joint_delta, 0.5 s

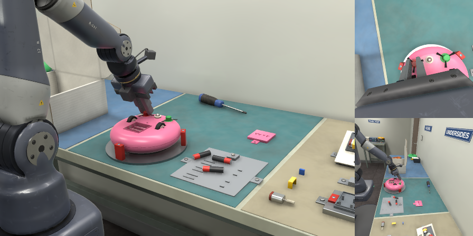R joints -5 14 114 0 23 1, 469 35 84, 47 4 -88, 8 -100 0, 14. Torso joints 398. Base. Camera -317 -677 464, 74 57 -36, 59 -80 -5

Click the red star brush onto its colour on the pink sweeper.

R504501498509506490510 B500500500
